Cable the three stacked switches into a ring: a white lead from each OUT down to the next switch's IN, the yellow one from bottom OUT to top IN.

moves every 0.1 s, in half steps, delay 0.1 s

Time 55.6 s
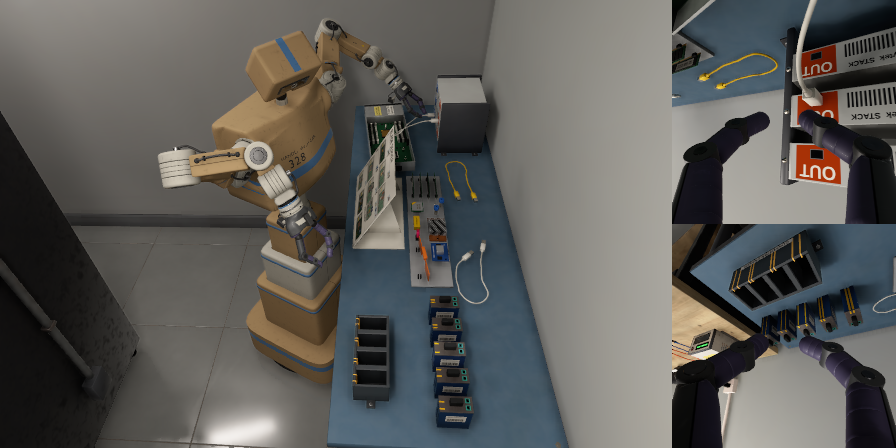C544 R474738456545583466559500581025t500479646i500521646e389681481 L567774686562563454554508584024t500521646i500480646e474703728

L505472388494542495500
L523494389503542498500
L541516393516542501500
L553530397521540505500
L558538400522538503500
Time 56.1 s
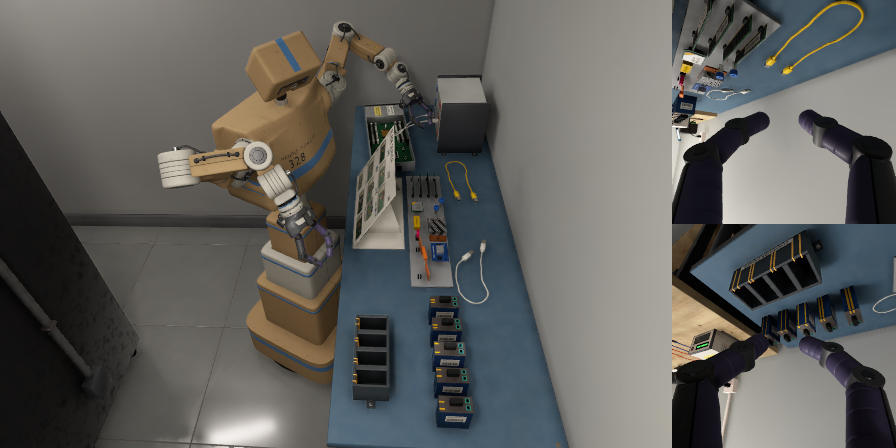C544 R474738456545583466559500581025t500479646i500521646e389681481 L570770656542562434582506557024t500521646i500480646e492708727

L560540406521536502500
L560538406521534502500
L556542404522536503500e638596374
L550546402522538503500e621552354
L541552411518530501500e588518369
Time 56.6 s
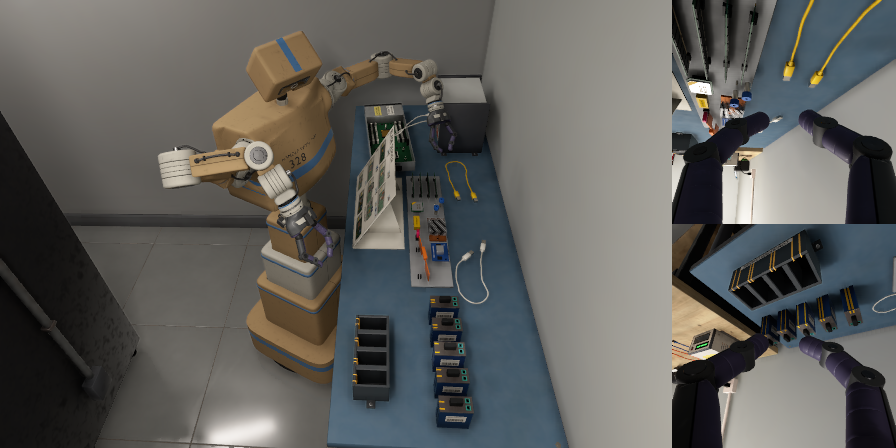C544 R474738456545583466559500581025t500479646i500521646e388681481 L585783630517576437596501527024t500521646i500480646e530733706

L530560429514516499500
L517562453509506499500
L507558472
L504546485
L503534490
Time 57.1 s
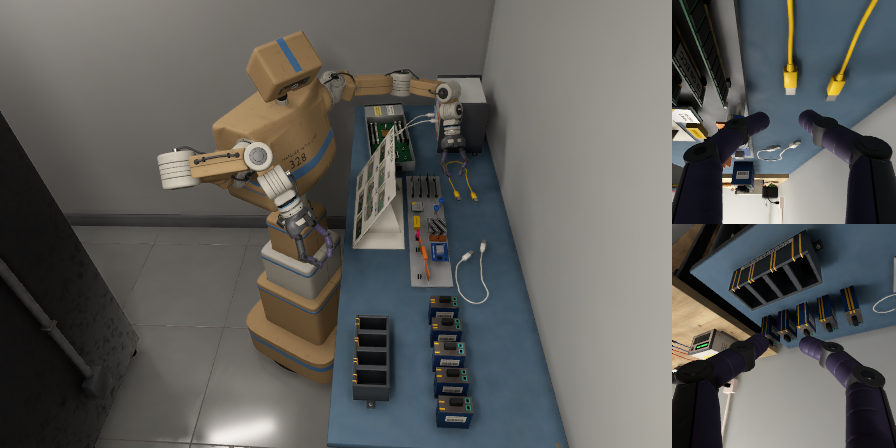C544 R474738455545583467559500581025t500479646i500521646e388681481 L592799613506582443599501511024t500521646i500480646e544738683

L501516494
hold
hold
hold
hold
L502514496499500498500
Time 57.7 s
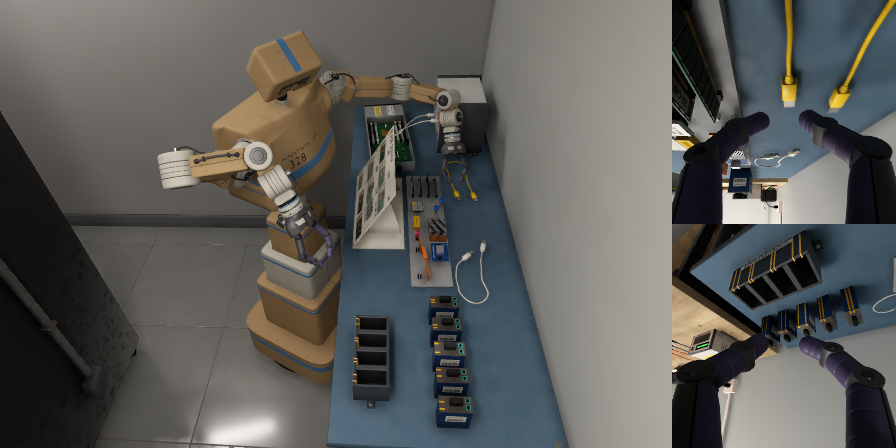C544 R474738456545583467559500581025t500479646i500521646e388681481 L593804611506582443599500512024t500521646i500480646e544740681

L506530488
L507538482
L504540482
L502530486
L500518490
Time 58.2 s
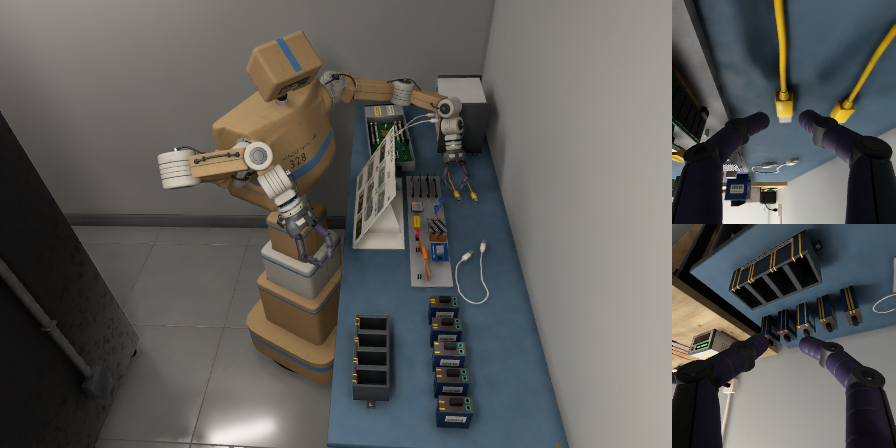C544 R474738456545583467559500581025t500479646i500521646e388681481 L594812608507582443599500512024t500521646i500480646e544744676

hold
L497500500
hold
hold
L496500501t500495500i500504500
L496504501
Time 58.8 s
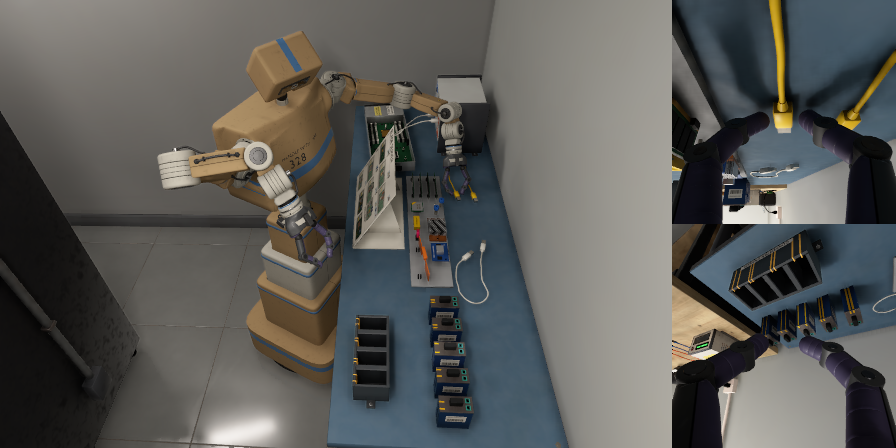C544 R474738456545583467559500581025t500479646i500521646e388681481 L595815607507582443599500512024t500521646i500480646e544745674

Lt500495500i500504500
Lt500495500i500504500
Lt500495500i500504500
Lt500494500i500505500
L494498499t500498499i500501500
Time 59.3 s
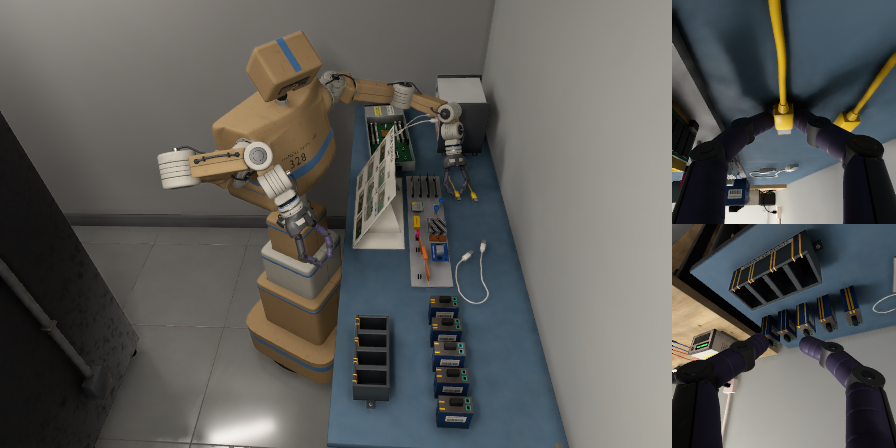C544 R474738456545583467559500581025t500479646i500521646e388681481 L595815607507582443599499512014t500516647i500485647e544745674

L493494500t500489495i500514494
L494486505t500481490i500526486
L497474512i500527486
L496458518t500489495i500517492
L494446522500498500500t500490496i500516493
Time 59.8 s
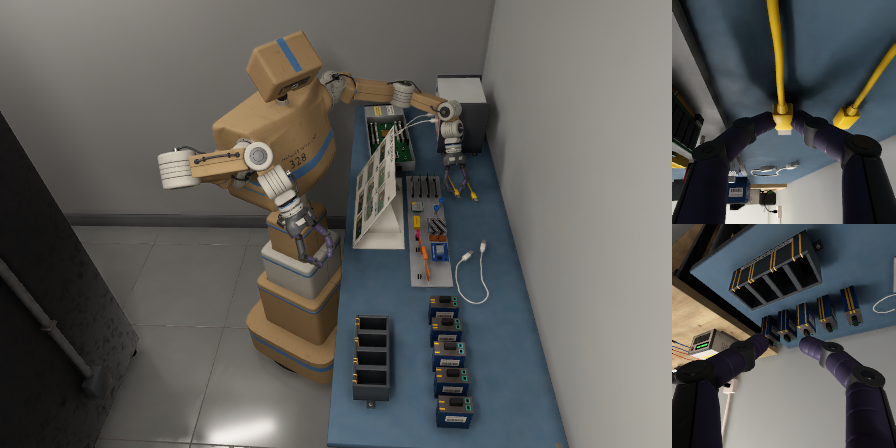C544 R474738455545583467559500581025t500479646i500521646e388681481 L594813607507582443599500512010t500513645i500486646e544744676

L492440523500492500500
L491442521500486500500
L492450516497484500500
L493462510497486500500
L496480505
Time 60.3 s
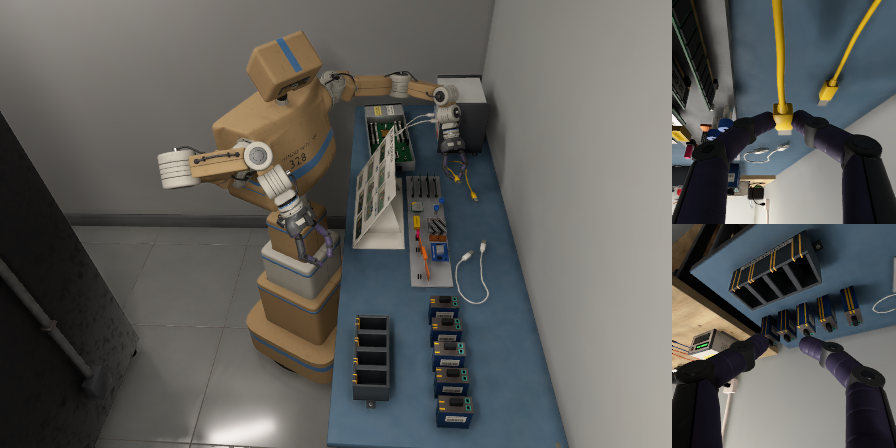C544 R474738456545583467559500581025t500479646i500521646e388681481 L593799613513581443598499521010t500514646i500486646e542740685

hold
L497498500
hold
L495496504
L487492519500494500500
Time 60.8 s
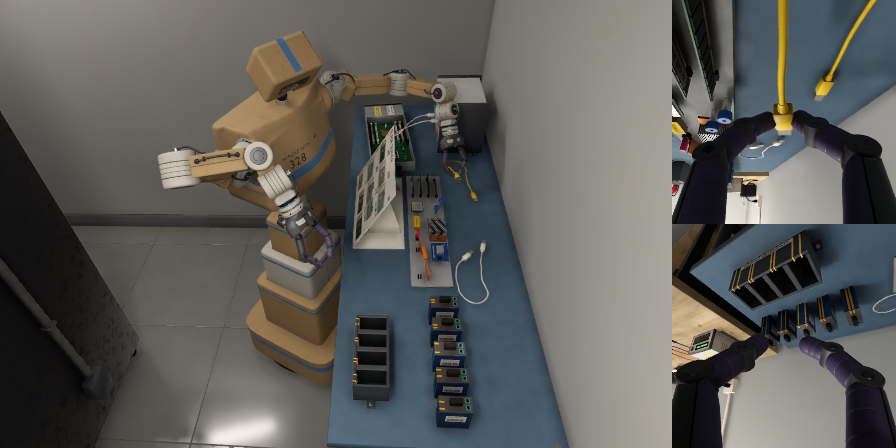C544 R474738456545583467559500581025t500479646i500521646e388681481 L593797613514581443597500524010t500514646i500486646e542739687

L478488538501486502500
L470482557501478502500
L464480569501474502500
L457476581502470503500
L453474589502466503500t500487495i500520491
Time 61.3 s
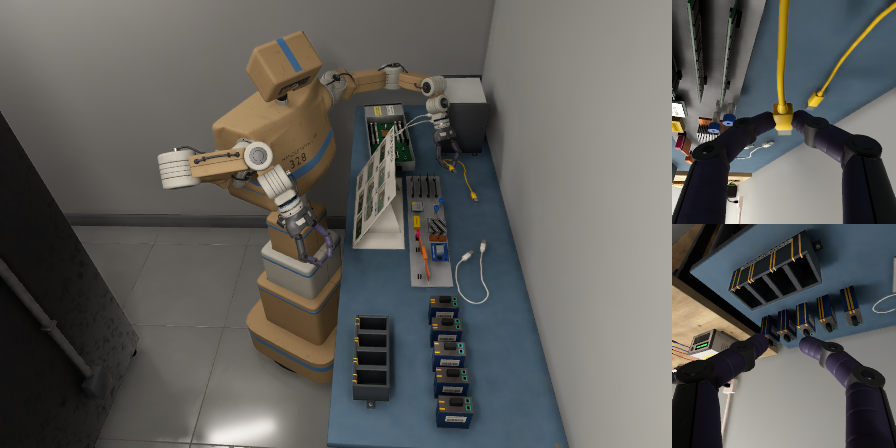C544 R474738456545583467559500581025t500479646i500521646e388681481 L588794625522582447593500538010t500514646i500486646e535737700

L451474595502464503500t500485493i500523488
L450474594502464503500t500483492i500526486
L450472594502464503500t500480491i500529484
L451474593502464503500t500478489i500532482e421434545
L453478589502464503500t500477488i500533480
